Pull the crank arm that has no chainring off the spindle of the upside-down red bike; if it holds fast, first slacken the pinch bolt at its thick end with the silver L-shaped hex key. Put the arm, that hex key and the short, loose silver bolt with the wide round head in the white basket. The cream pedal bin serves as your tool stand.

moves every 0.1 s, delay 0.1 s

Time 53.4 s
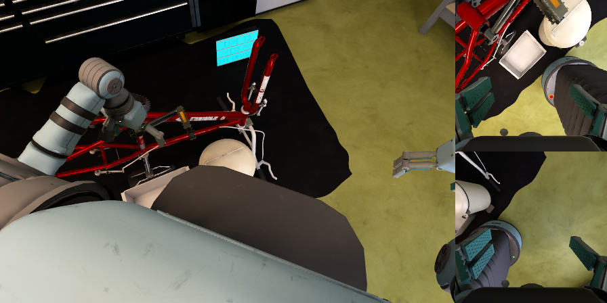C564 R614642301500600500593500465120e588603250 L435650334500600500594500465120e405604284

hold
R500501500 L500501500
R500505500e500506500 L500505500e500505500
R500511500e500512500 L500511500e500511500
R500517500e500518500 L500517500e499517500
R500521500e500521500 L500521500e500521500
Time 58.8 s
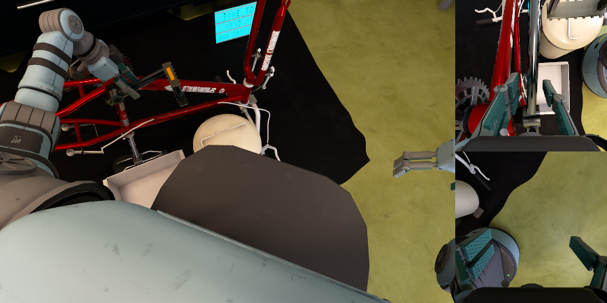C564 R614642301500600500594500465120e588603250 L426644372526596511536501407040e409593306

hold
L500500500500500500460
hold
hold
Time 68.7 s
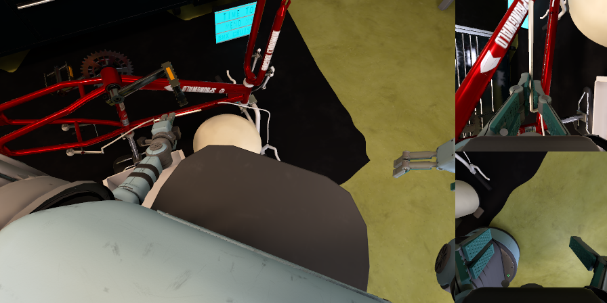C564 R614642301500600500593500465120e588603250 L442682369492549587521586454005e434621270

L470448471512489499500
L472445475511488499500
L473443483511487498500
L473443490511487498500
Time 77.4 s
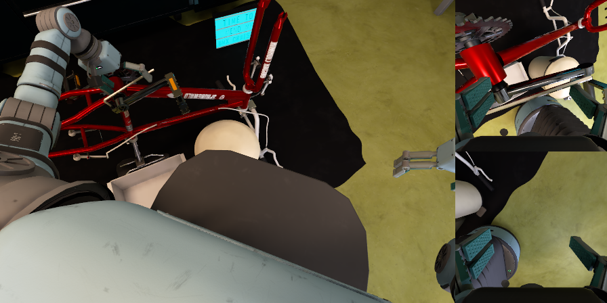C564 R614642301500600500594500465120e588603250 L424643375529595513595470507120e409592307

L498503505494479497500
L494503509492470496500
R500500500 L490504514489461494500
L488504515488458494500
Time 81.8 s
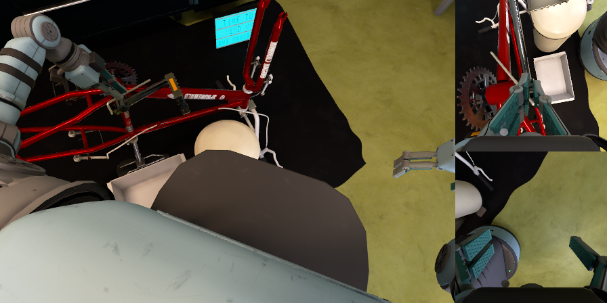C564 R614642301500600500593500465120e588603250 L417640363527595513506512401000e395587296

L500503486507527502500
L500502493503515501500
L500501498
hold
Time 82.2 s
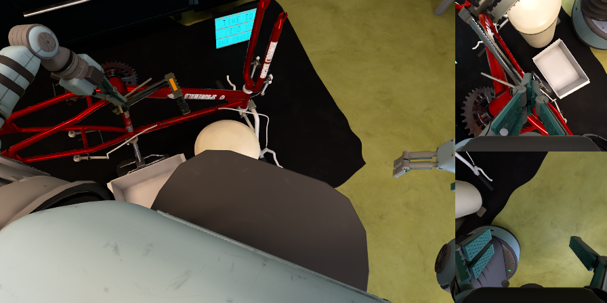C564 R614642301500600500594500465120e588603250 L417641359528595512481518403000e392585293

hold
L499500501498492500520
L498500502496484500500
L498500503494476499500
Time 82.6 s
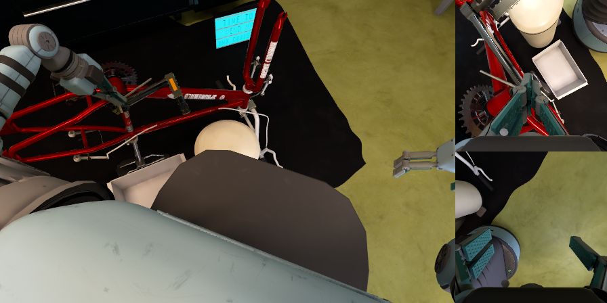C564 R614642301500600500594500465120e588603250 L416641360527596512492515401006e392586293

L497501504492470499500
L497501504491467499500
L497501504491467499500
L497501504491468499500
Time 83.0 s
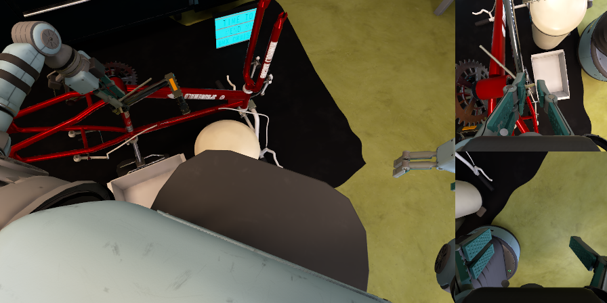C564 R614642301500600500594500465120e588603250 L415642361523597512531504405020e394587295

L497501504492468499500
L497501504492467499500
L497501504491467499500
L497501504491467499500
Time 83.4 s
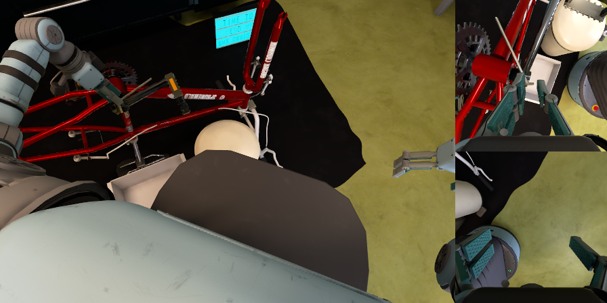C564 R614642301500600500594500465120e588603250 L414642363520598509572492431020e397588297

L497501503492468499500
L497501503493474500500
L498500503495480500500
L499500501497489500500
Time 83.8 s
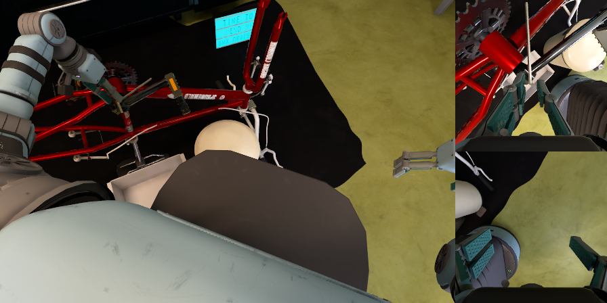C564 R614642301500600500594500465120e588603250 L413643365518598506593485468020e401589301

L500500500
hold
hold
L500504500501500499496
L499508501502500498500
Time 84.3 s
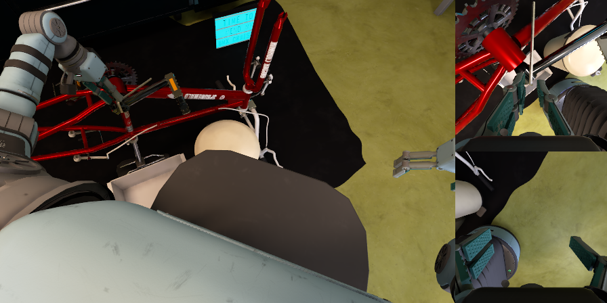C564 R614642301500600500594500465120e588603250 L413643365518598505595484474020e401590302

L500509501502500498500
L501507501
L502506500
L502505500
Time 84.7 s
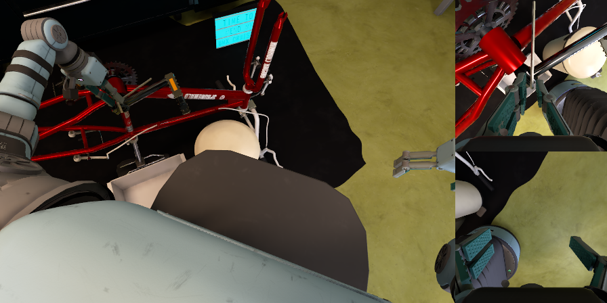C564 R614642301500600500594500465120e588603250 L413646365520598507595483474016e402590301

L501503500
L500502500
L500501500
hold
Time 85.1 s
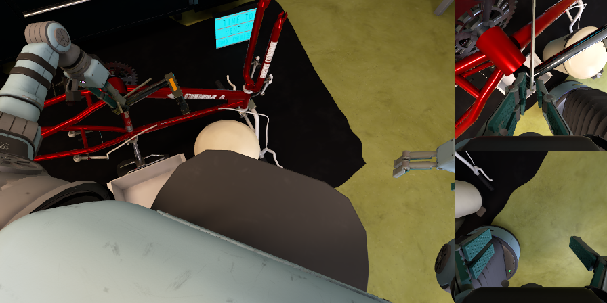C564 R614642301500600500594500465120e588603250 L413648365520598507595483474016e402591301

L500500500500500500484
hold
hold
hold
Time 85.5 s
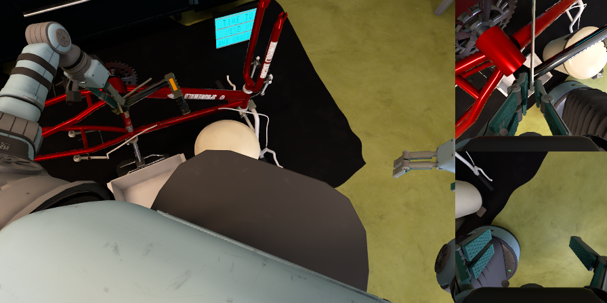C564 R614642301500600500594500465120e588603250 L413648365520598507595483474006e402591301

hold
hold
L498496500500500500500
L497492499501501500500
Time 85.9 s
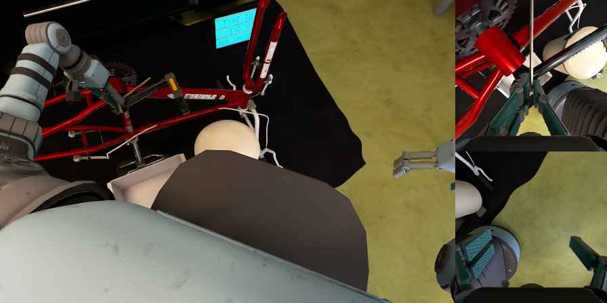C564 R614642301500600500594500465120e588603250 L413648365520598507595483474005e402591301

L496487498505503498500
L496485498508505496500
L495487498510506494500
L494491498511506493500
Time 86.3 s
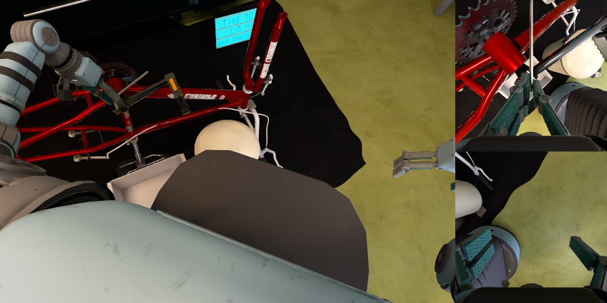C564 R614642301500600500594500465120e588603250 L412643365523596514593482468005e396588297

L493496497511507493500
L491498497511507494500
L491499498512506494500
L491500497512506494500
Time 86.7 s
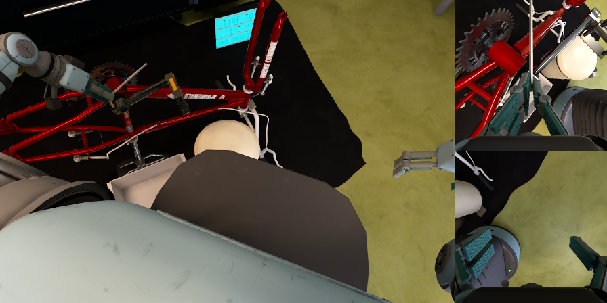C564 R614642301500600500594500465120e588603250 L408641363536589529587480454005e385577288

L490500497512506494500
L490500498511506494500
L490501498511506495500
L491502498512506495500
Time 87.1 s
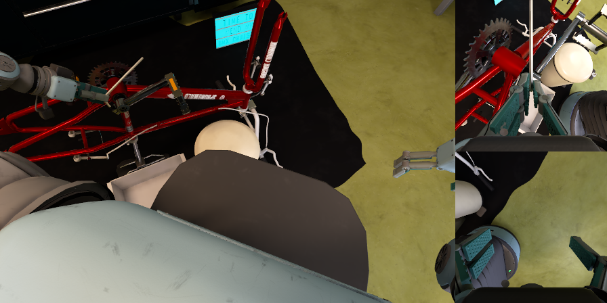C564 R614642301500600500594500465120e588603250 L404642362546579539580481443005e381571285

L494502499512506495500
L497502500512506495500
L500503500510505496500
L501502500507504497500
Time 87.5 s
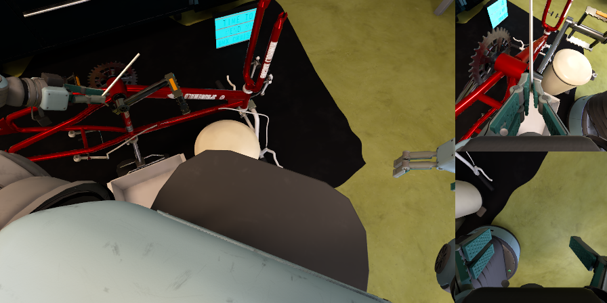C564 R614642301500600500594500465120e588603250 L403643362556569547573486434005e382575283

L501501500
hold
hold
hold
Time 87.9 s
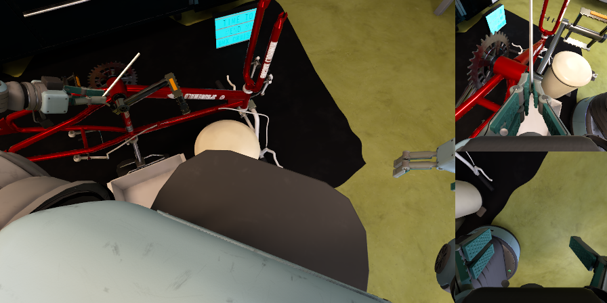C564 R614642301500600500594500465120e588603250 L403643362557567548572487432005e382577283

L501501501501500501500
L502503501
L502503500
L501502500
L501501500
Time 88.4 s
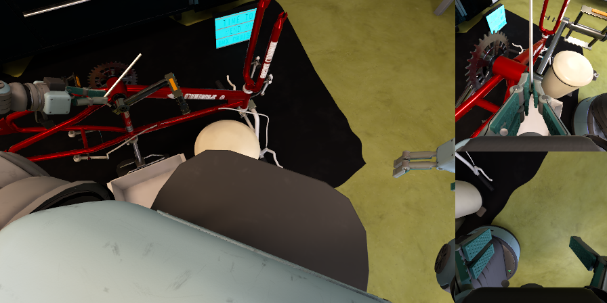C564 R614642301500600500594500465120e588603250 L404644362557567548572488432005e383578282

hold
L500501500
hold
L500501500
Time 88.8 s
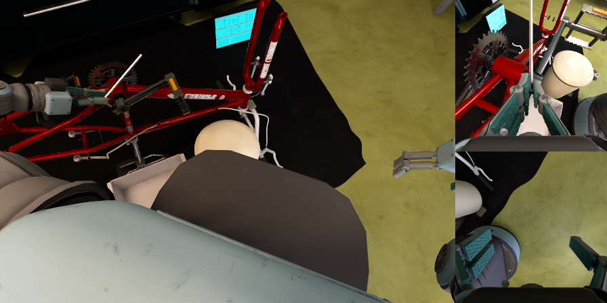C564 R614642301500600500594500465120e588603250 L404644362557567548572488432005e383578282

hold
hold
L501500500
L501501500
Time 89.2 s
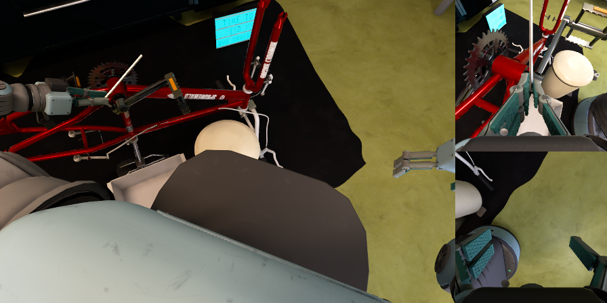C564 R614642301500600500594500465120e588603250 L404645362557567548572488432005e383579282

L501502500
hold
L501501500
hold
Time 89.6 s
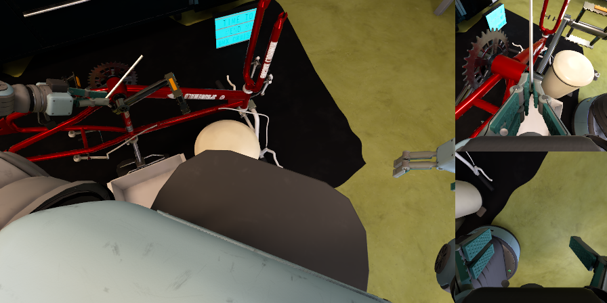C564 R614642301500600500594500465120e588603250 L404646362557567548572488432005e384580282

hold
hold
L500500500500500501518
hold
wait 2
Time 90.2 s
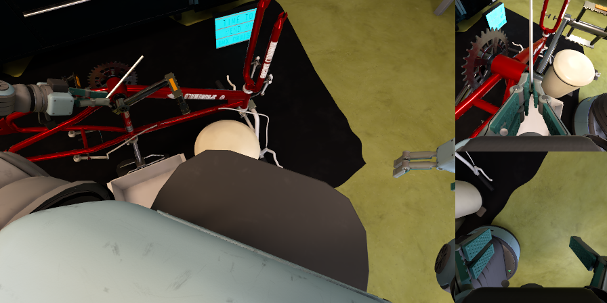C564 R614642301500600500594500465120e588603250 L404646363556567548572488432005e384580282

L500500500
hold
hold
hold
L502499501498500501500
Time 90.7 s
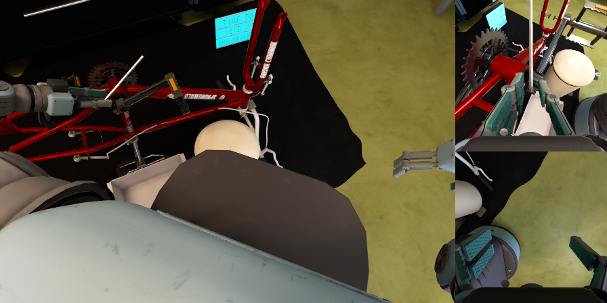C564 R614642301500600500594500465120e588603250 L404646363556567548572489432024e384580282

L504499503496501503500
L506499506493502506500
L509498510490502509500
L510498511488502511500
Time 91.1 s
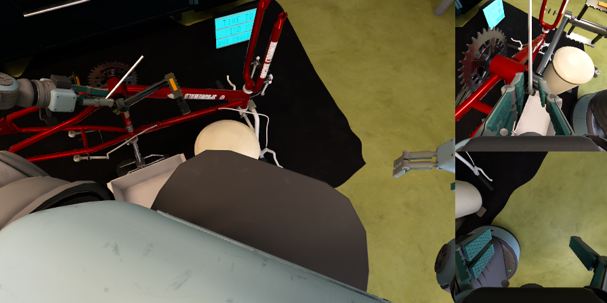C564 R614642301500600500594500465120e588603250 L406645364553574542572488431024e386581286

L510498512487502512500
L508498512487502513500
L509497512487502513500
L509498510489501511500
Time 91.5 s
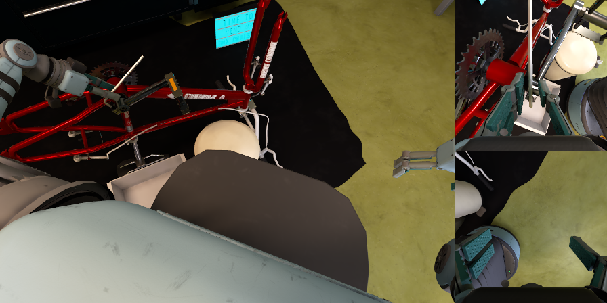C564 R614642301500600500594500465120e588603250 L410645369541587527572487431024e393585294

L507498508491501509500
L505499505494501506500
hold
L501500500
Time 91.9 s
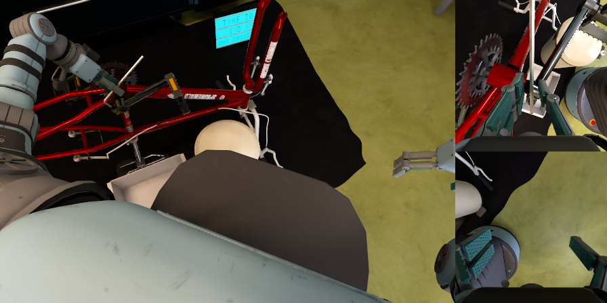C564 R614642301500600500594500465120e588603250 L413644372530594514572487432024e403588305

hold
L500500500500500500476
hold
hold
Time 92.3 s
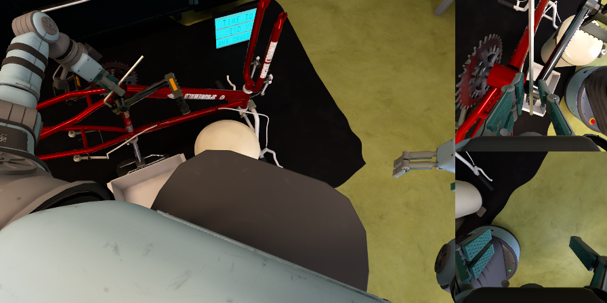C564 R614642301500600500594500465120e588603250 L413644372529595513572487432017e404588305

hold
hold
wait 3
L499498500
L499496500
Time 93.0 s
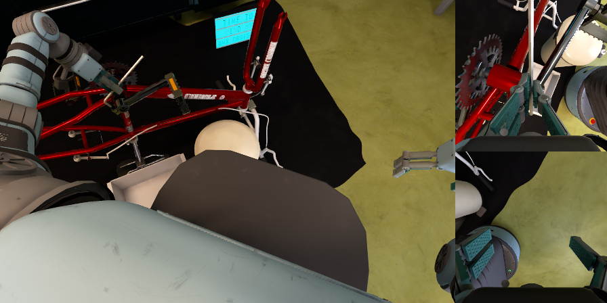C564 R614642301500600500594500465120e588603250 L413644372529595513572487432004e403588305

L498494499
L498494499
L498494499
L499495499
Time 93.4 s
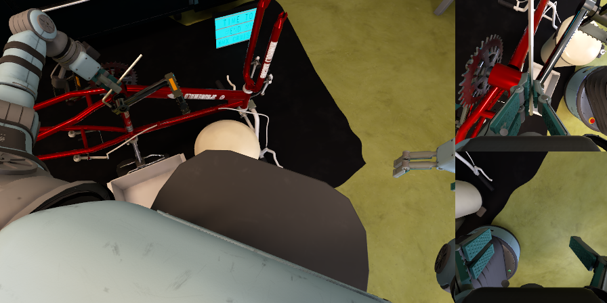C564 R614642301500600500594500465120e588603250 L412642372529595513572487432004e403588304

hold
L500499500
L500499500
hold
L500499499500501501500
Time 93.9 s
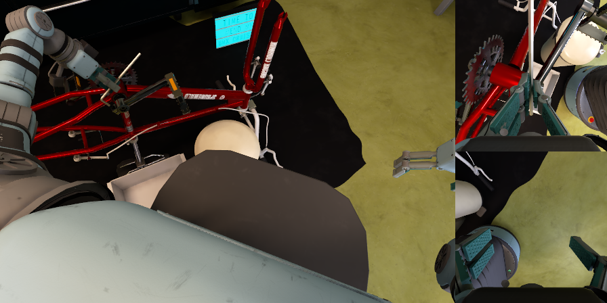C564 R614642301500600500594500465120e588603250 L412641372529595513572487432004e402587304

L502499498502506501500
L505499496504513502500
L506499493506519503500
L507499490507524503500
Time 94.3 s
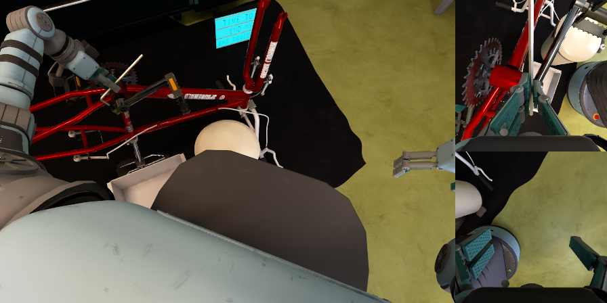C564 R614642301500600500594500465120e588603250 L413641371529595514566491425004e401587303

L506499489507526503500
L505500488507526503500
L504500488507527503500
L503500488507527503500
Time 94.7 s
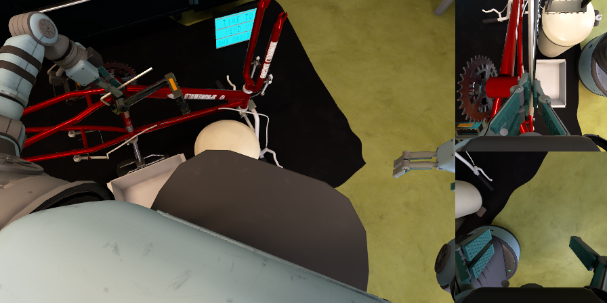C564 R614642301500600500594500465120e588603250 L416641366528595514530505405004e396587298

L502501487507526503500
L501502488507525503500
L500502490506521503500
L500503492505516502500
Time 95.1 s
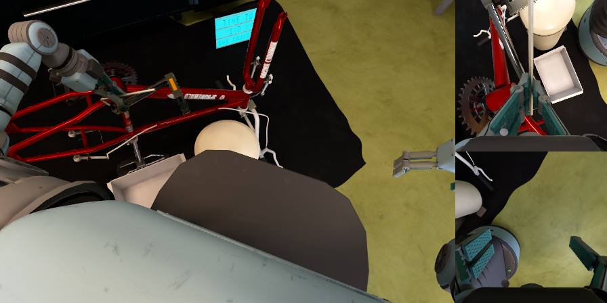C564 R614642301500600500594500465120e588603250 L416641362529595513497515401004e393586294

L500502495503509501500
hold
hold
hold
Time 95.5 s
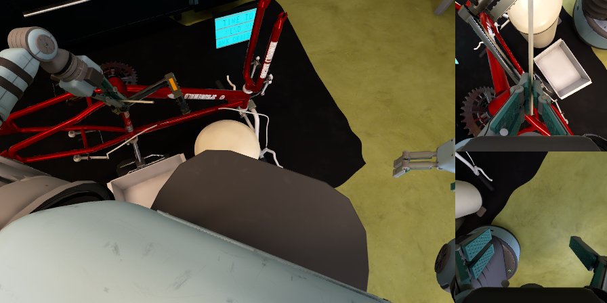C564 R614642301500600500594500465120e588603250 L417642359529595514481519404004e391585292

L500500500499500500500
L500501499499500499500
L500502499
L500502500
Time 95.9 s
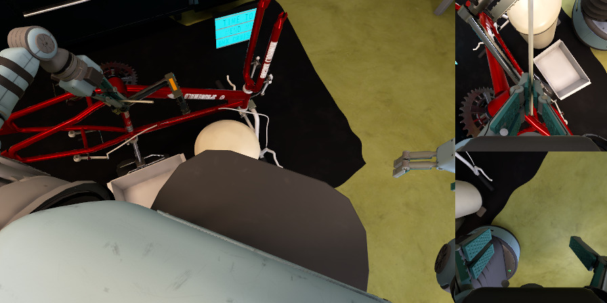C564 R614642301500600500594500465120e588603250 L416642359529595513482519403004e391585293

hold
hold
L500501499
hold
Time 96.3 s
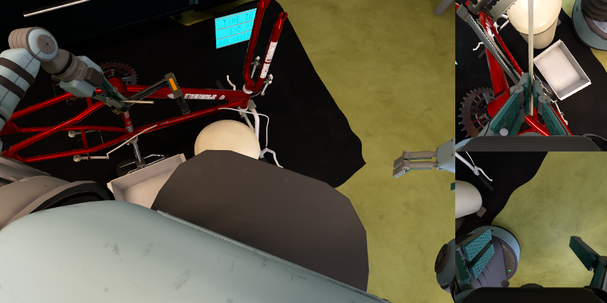C564 R614642301500600500594500465120e588603250 L416643359529595513482519403004e392586293

L500501500
hold
L501500501
L501500500
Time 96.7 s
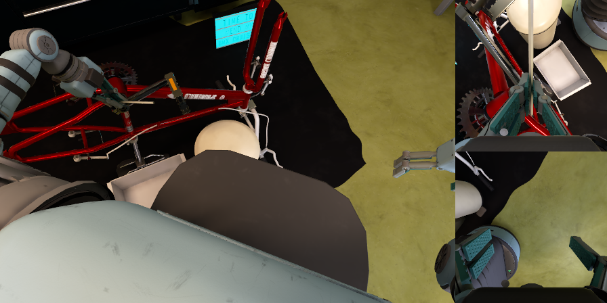C564 R614642301500600500594500465120e588603250 L417643360529595513482519403004e392586293

L501501500
L500502500500501500500
hold
L500501500
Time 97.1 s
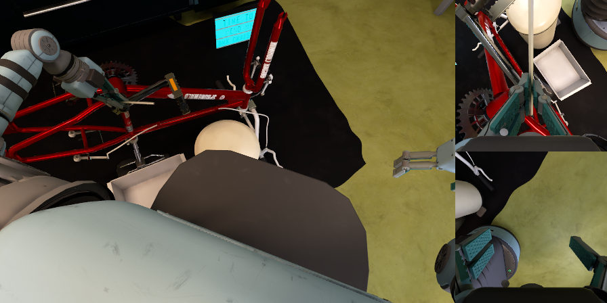C564 R614642301500600500594500465120e588603250 L417644360529595512481518404004e392586293

hold
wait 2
L500501501
L501502501500500500518
hold
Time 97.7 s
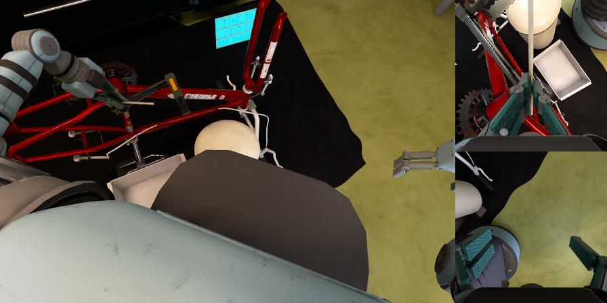C564 R614642301500600500594500465120e588603250 L417644360529595512481518404004e393587293

hold
hold
L501499499499497500512
L505497499496485499500
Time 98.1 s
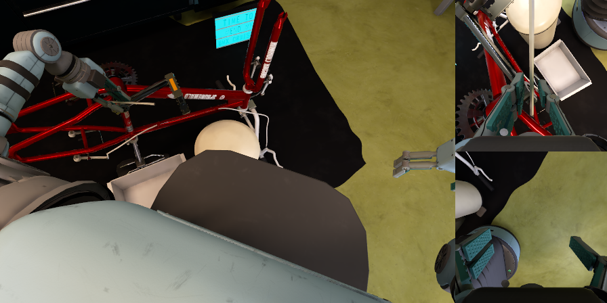C564 R614642301500600500594500465120e588603250 L417645360529595512481518404024e393587293

L508496499492471497529
L510497500489461495500
L512499500487456494540
L515501500487457494538
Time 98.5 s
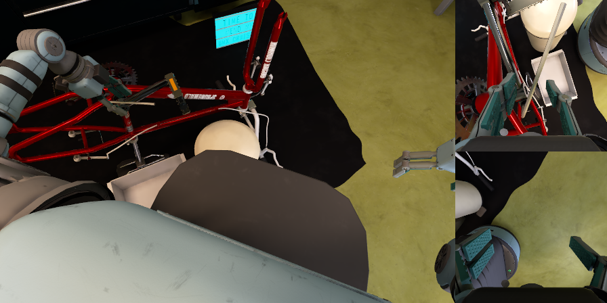C564 R614642301500600500594500465120e588603250 L421643360528595513526506404066e394588293

L516502499487458494540
L514502499489463494528
L511503499491470495500
L507505500495482497500
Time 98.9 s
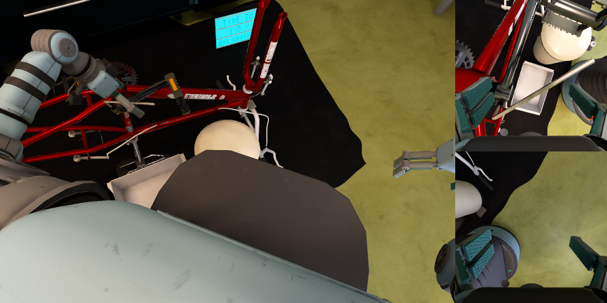C564 R614642301500600500594500465120e588603250 L427644359528595513574487434120e397592293

L504506501
L502504501
hold
hold
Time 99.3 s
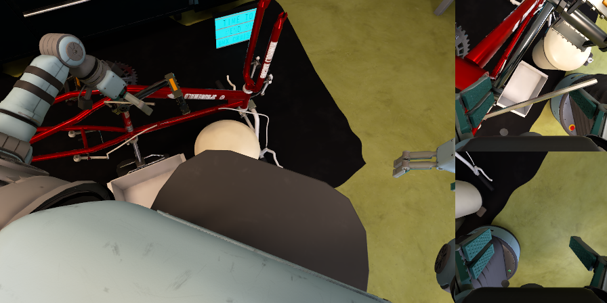C564 R614642301500600500594500465120e588603250 L428646360528595513581484443120e399594294

L499500500498492498500
L499500501495484497500
L499499502495483497500
L499499503495482497500
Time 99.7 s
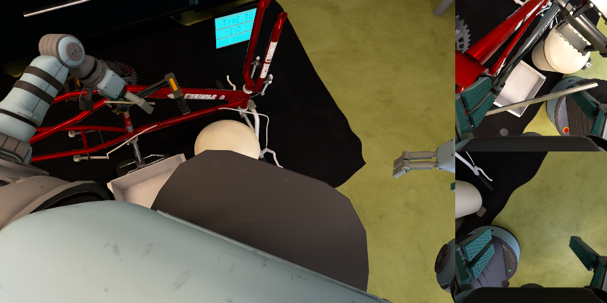C564 R614642301500600500594500465120e588603250 L428646360529595513586481452120e399593294

L499499509492474496500
L498499515489465495500
L497499517489462495500
L495500517489463496500
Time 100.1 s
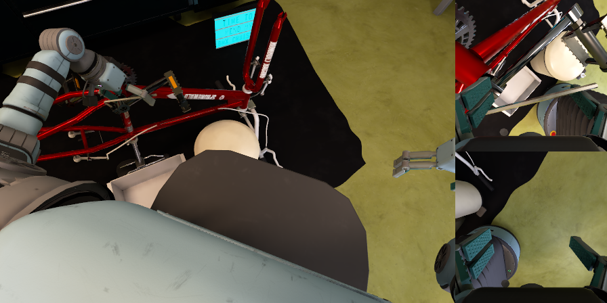C564 R614642301500600500594500465120e588603250 L428645365530595513593475472120e403594299

L495501515489465496500
L494501514490466496500
L493501515490466496500
L492501514491466496500
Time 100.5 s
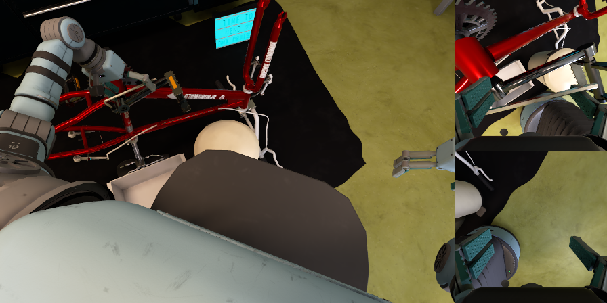C564 R614642301500600500594500465120e588603250 L427645371530595512595470499120e408593304

L491501514491466497500
L490502514490466497500
L487503515489463496500
L483503517489460495500
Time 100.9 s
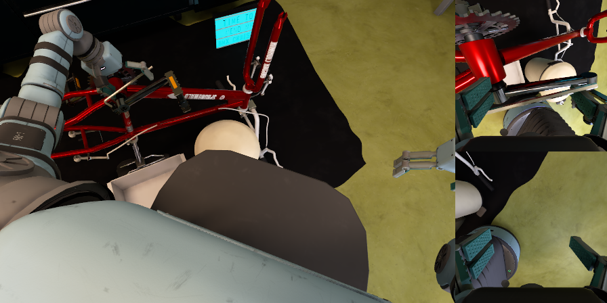C564 R614642301500600500594500465120e588603250 L424645376530595513592468521120e411591309

L480504517488458495500
L480504515488460496500
L486503509490470498500
L494502503494481500500
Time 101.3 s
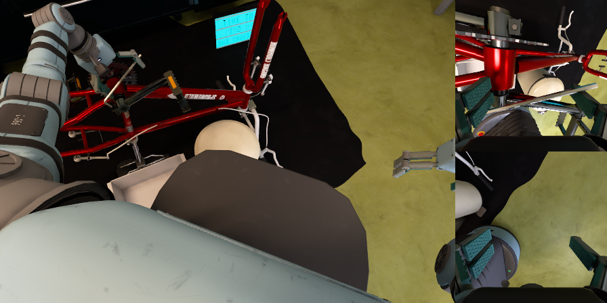C564 R614642301500600500594500465120e588603250 L418646383531594513574467559120e416583318

L498501500497490501500
L499500499499496501500
L498497499501502502500
L497494499502507502500
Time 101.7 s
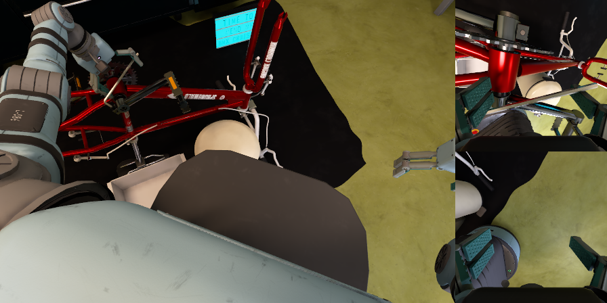C564 R614642301500600500593500465120e588603250 L417646383530594514575468559120e416584317

L498495500501506501500
hold
hold
R500500500 L500499500
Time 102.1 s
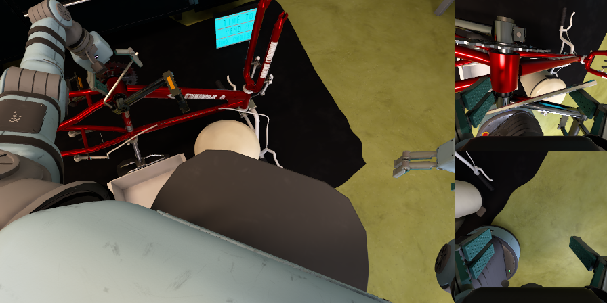C564 R614642301500600500593500464120e588603250 L417645382529595513580468551120e415584317

hold
hold
L495498493504510501460
R500500500 L490496487508521502460
